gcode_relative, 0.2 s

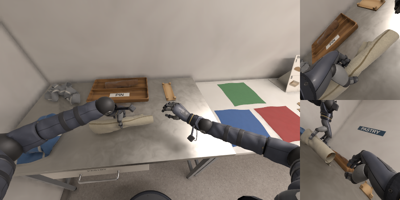R 542 -141 937, 52 56 -64, 43 47 77, 20, tips 15 29 124, 21 64 126, 4 65 125, -13 65 122, -27 67 109. L 512 111 929, -18 1 -98, -98 13 18, 36, tips 18 -14 125, 20 -67 126, 3 -63 126, -13 -61 121, -28 -57 110. Base. Head -6 46. Camera 131 -8 1481, 69 -7 -72, -10 -100 0

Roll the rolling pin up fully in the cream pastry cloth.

T1 G91 G1 X0.0 Y0.0 Z0.0 A0.0 B0.0 C0.0 S20.2
T2 G91 G1 X-3.5 Y0.3 Z16.3 A0.0 B4.8 C0.1 S21.8
